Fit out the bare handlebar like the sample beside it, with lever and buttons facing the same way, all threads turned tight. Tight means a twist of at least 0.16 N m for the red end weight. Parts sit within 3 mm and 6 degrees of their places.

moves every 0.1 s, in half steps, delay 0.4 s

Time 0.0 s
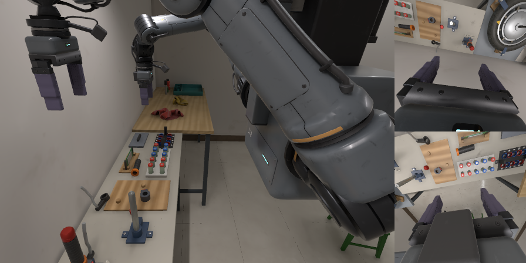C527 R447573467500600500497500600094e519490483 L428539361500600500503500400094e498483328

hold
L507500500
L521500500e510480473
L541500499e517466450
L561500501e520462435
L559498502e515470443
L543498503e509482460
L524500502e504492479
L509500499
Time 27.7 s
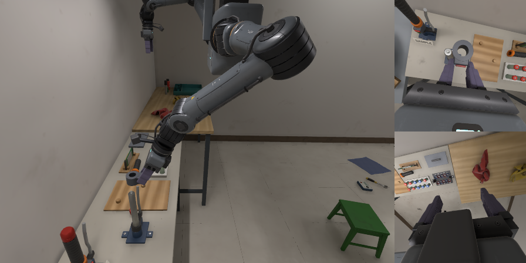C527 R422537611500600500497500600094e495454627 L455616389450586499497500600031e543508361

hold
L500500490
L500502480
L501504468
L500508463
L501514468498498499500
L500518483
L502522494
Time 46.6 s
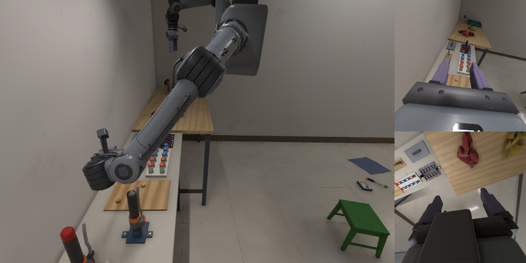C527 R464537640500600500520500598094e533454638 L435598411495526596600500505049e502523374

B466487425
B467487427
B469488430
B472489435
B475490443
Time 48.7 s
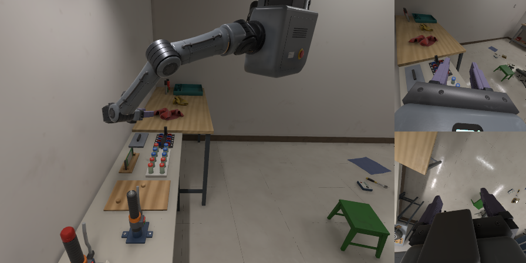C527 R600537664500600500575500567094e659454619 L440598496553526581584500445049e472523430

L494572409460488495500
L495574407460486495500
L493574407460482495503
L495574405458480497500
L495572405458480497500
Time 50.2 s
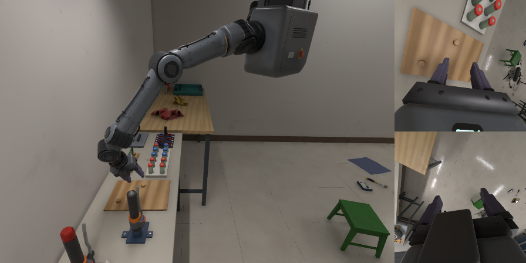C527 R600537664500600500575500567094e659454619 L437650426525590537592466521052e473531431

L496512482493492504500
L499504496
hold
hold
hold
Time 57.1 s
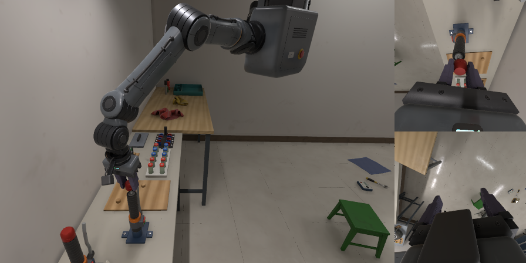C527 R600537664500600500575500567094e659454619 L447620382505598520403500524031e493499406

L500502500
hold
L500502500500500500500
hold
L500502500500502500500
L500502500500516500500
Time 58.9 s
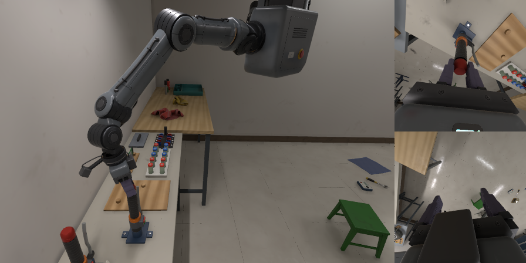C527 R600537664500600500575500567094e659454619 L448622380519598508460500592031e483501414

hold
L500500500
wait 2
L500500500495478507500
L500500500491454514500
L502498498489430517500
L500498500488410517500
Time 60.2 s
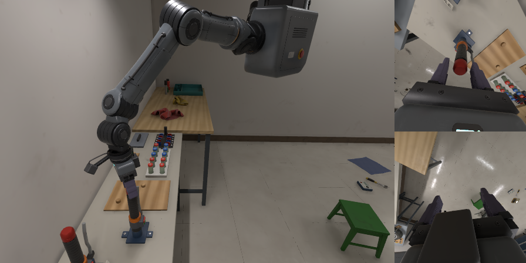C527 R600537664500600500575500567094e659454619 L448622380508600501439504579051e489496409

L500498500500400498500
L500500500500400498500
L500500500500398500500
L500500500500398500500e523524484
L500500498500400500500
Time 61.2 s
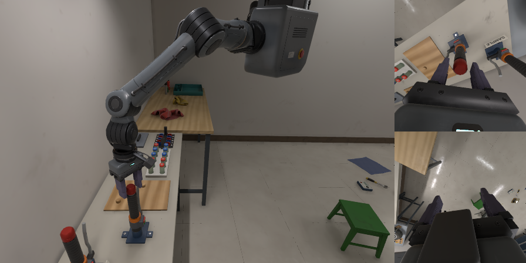C527 R600537664500600500575500567094e659454619 L448622380499600500449500414051e503503399

L498500500500444500500
L498500500500470500500
hold
hold
L500500500500500500500
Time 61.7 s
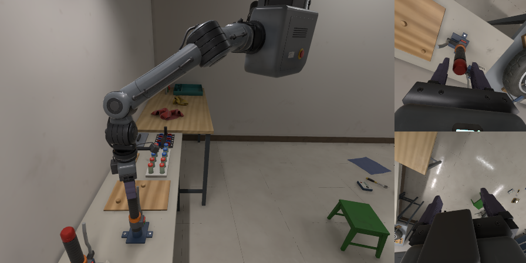C527 R600537664500600500575500567094e659454619 L448622380500600501536500407051e507510398

hold
L500500500500500500495
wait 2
L500500500500524500500
L500500500500550500500e494492501
L500500500500576500500
L500500500500596500500
L500500500500606500500
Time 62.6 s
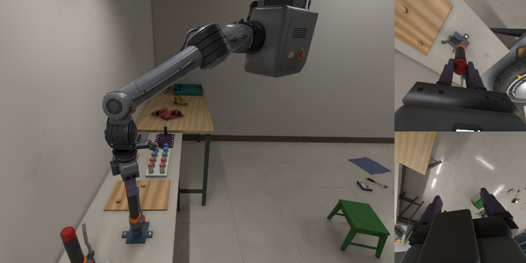C527 R600537664500600500575500567094e659454619 L448622380500600501548501413031e507511397

L500500500500608500500
L500500500500608500500
L500500500500606500500
L500500500500606500500
L500500500500608500500e482482512
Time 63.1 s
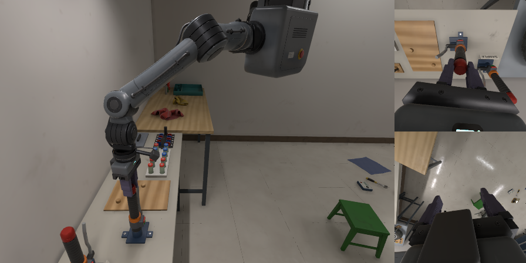C527 R600537664500600500575500567094e659454619 L448622380500600500474500403031e504505399

L500500500500608500500
L500500500500606500500
L500500500500606500500
L500500500500608498500
L500500500500608498500e483490514
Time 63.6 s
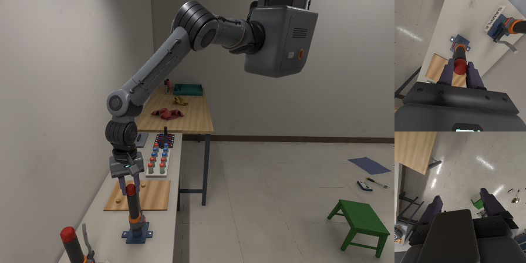C527 R600537664500600500575500567094e659454619 L448622380500600500404500473031e498498403

L500500502500606500500
L500500502500606500500
L500500500500608498500
L500500500500608500500
L500500500500608500500e488494511
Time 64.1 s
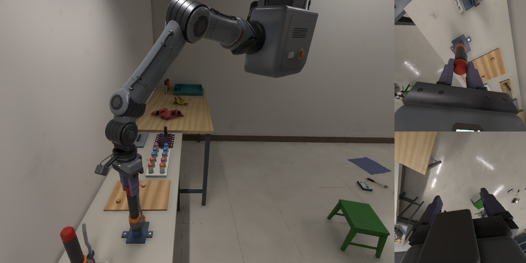C527 R600537664500600500575500567094e659454619 L448622380500600499428501569031e492494407

L500500500500606498500
L502500500500606500500
L502500500500608500500
L502500500500604498510
L502500500500584500507
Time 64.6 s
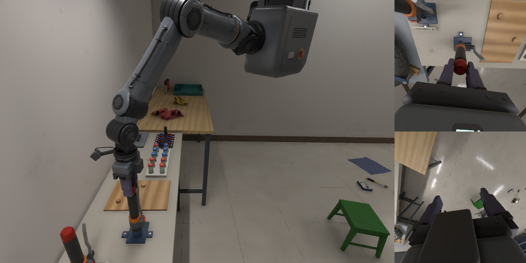C527 R600537664500600500575500567094e659454619 L448622380500600499523501597031e488492411

L502500500500560500500
L502500500500532498500
hold
hold
hold
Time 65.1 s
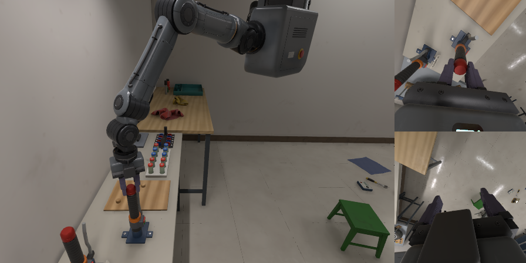C527 R600537664500600500575500567094e659454619 L448622380499600500593501537031e484491415

hold
hold
L498500500500476500500
L498500500500448500500e512498491
L500498500500420500500
L500498500500398500500
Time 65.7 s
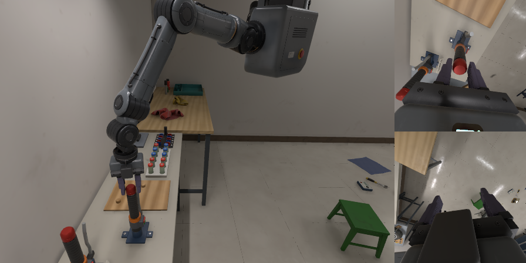C527 R600537664500600500575500567094e659454619 L448622380500600500597500523038e483491415

L500500500500390500500
L500500500500388500500
L500500500500386500500e520506481
L500500498500386500500
L500500500500388500500
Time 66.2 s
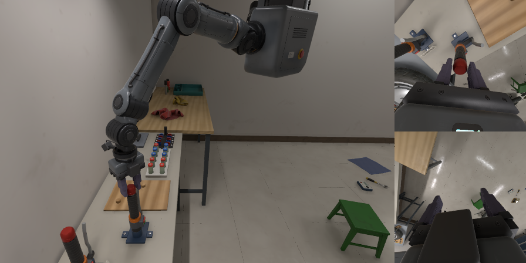C527 R600537664500600500575500567094e659454619 L448622380500600500568500573038e486492413

L500500500500388500500
L500500500500388500500
L500500500500388500500e521512483
L500500500500388500500
L500500500500388500500
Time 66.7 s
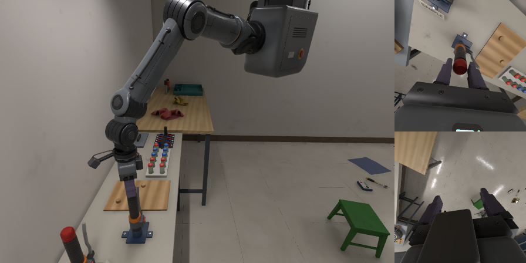C527 R600537664500600500575500567094e659454619 L448622380500600500457500590038e491493408

L500500500500386500500
L500500500500386500500e525522482
L500500500500388500500
L500500500502388500500
L500500500502388500500
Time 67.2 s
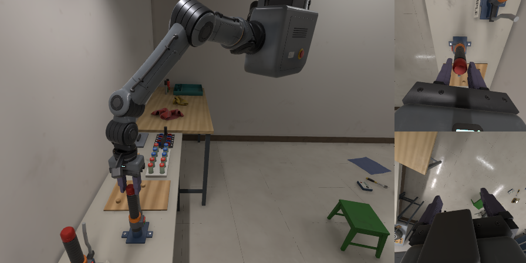C527 R600537664500600500575500567094e659454619 L448622380499600500400499503038e496496404

L500500500500388498500
L500500500500388498500
L498500500500392500488e520534487
L500500500500412500500
L500500500500436500500
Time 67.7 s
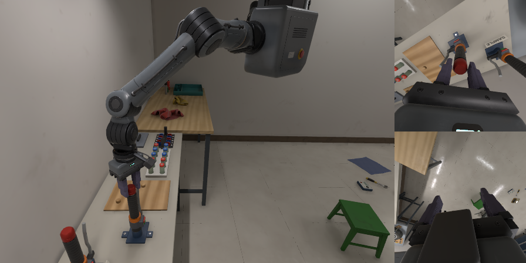C527 R600537664500600500575500567094e659454619 L448622380499600500451500413038e502503400

L498500500500466500500
L500500500
hold
hold
hold
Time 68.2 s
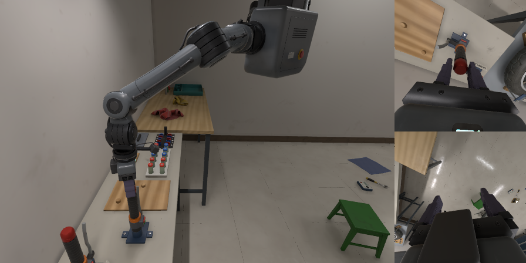C527 R600537664500600500575500567094e659454619 L447622380500600500530500405036e507510398

hold
L500500502500524500500
L500500502500552500500
L500500502500582500500
L500500502500604500500
L500500502502612500500
L500500502500614500500
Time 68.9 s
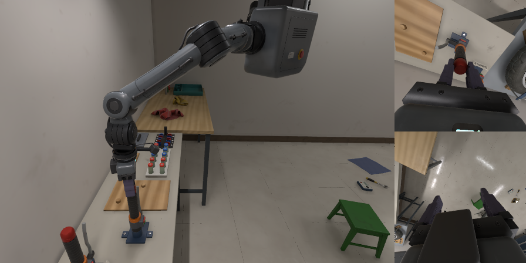C527 R600537664500600500575500567094e659454619 L448622380500600500519500402031e507509398

L500500502500614500500e484478510
L500500502500612500500
L500500502500612500500
L500500502500614500500
L500500502500614500500
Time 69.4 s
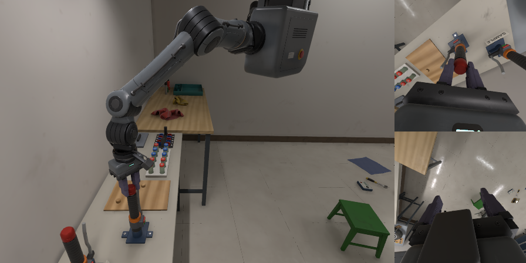C527 R600537664500600500575500567094e659454619 L448622380500600500427500432031e501502400

L500500502500614500500
L500500502500612500500
L500500502500612500500e486490511
L500500502502614500500
L500500502502614500500
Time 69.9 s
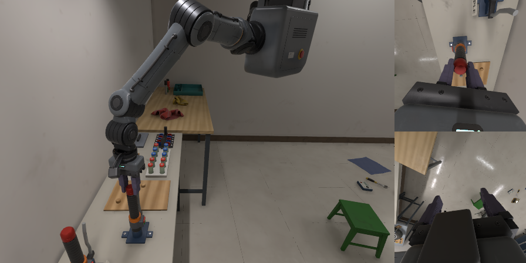C527 R600537664500600500575500567094e659454619 L448622380500600500403500523031e495496405

L500500502500614500500
L500500502500614500500
L500500502502614500500
L500500502502612500500
L500500502500612500500e490496510
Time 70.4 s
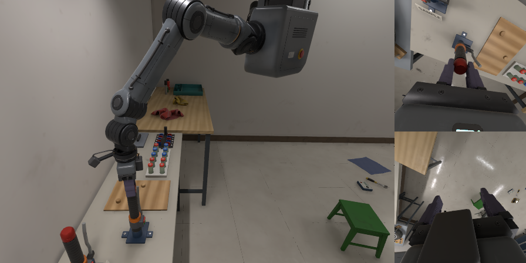C527 R600537664500600500575500567094e659454619 L448622380500600500487500599031e490493409

L500500502500610500510
L500500502502588500507
L500500502502564500500
L500500500500534500500
hold
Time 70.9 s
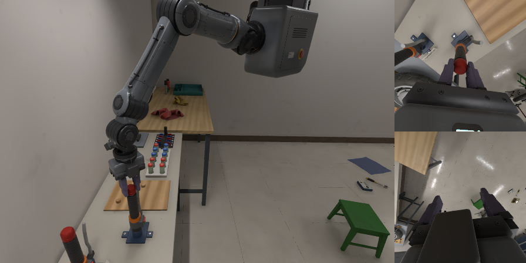C527 R600537664500600500575500567094e659454619 L448622379500600500582500558031e485492413

L500498498
L500498500500500500500
hold
hold
L500500498500474500500
L498500498500446500500
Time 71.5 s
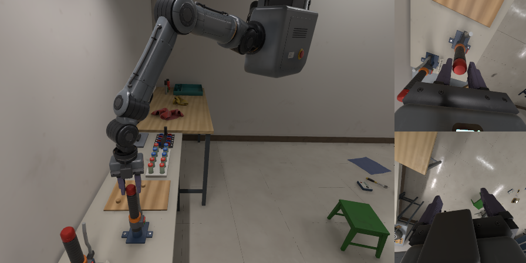C527 R600537664500600500575500567094e659454619 L448622380500600500598500521038e484492415

L498500500500420500500
L500500500498398500500
L500500500498388500500e518504481
L500500500500386500500
L500500498500386502500
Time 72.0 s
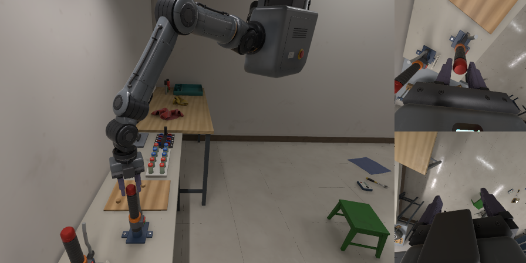C527 R600537664500600500575500567094e659454619 L448622380500600500592500540038e484492414

L500500498500386500500
L500500500500386500500
L498500500500386500500
L500500500500388500500e521510483
L500500500500388500500
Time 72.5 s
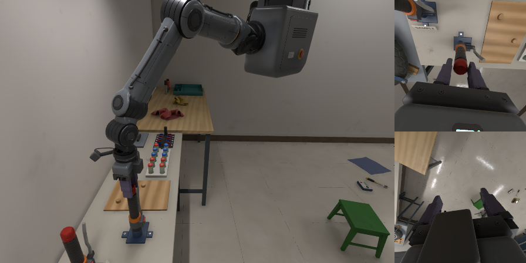C527 R600537664500600500575500567094e659454619 L448622379500600500500500600038e489493410

L500500500500386500500
L500500500498386500500
L500500500500386500500e523518483
L500500500500386500500
L500500500500388500500
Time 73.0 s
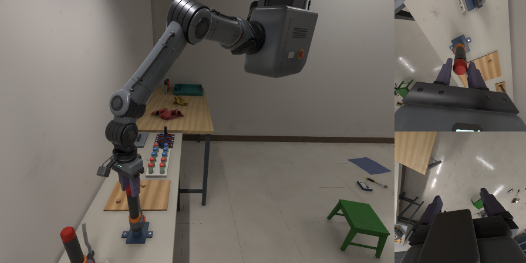C527 R600537664500600500575500567094e659454619 L448622379500600500411500546038e494495406

L498500502500388500500
L500500500500386500500e522528487
L500500500500386500500
L500500500500386500500
L500500500500390500488
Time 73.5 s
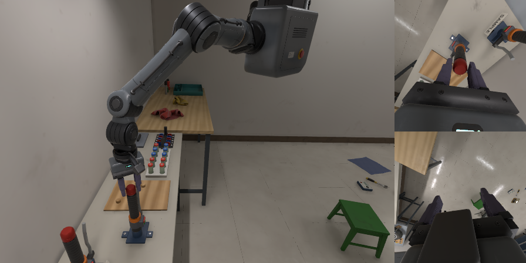C527 R600537664500600500575500567094e659454619 L448622380499600500419499442038e499500402

L500500500500412500500
L500500500500438500500
L500500500500466500500
hold
hold
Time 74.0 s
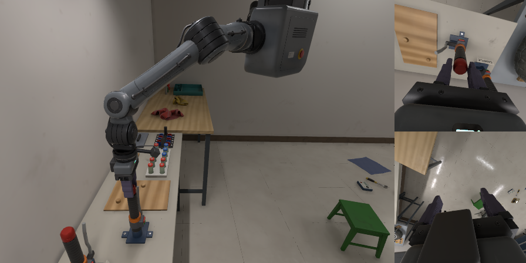C527 R600537664500600500575500567094e659454619 L448622380500600500512500401038e505507398

hold
hold
L500500500500524500500e500500500
L500500500500554500500
L500500500500582500500
L500500500500602500500
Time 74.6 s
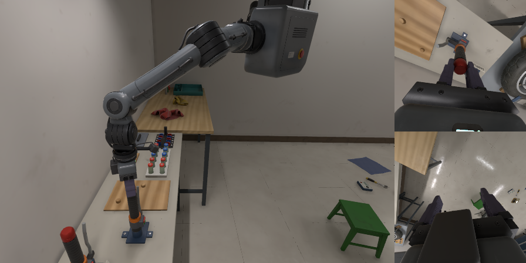C527 R600537664500600500575500567094e659454619 L448622380500600499533500406031e506510398

L500500500500612500500
L500500500500614500500
L500500500500614500500
L500500500500614500500
L500500500500614500500e482482512
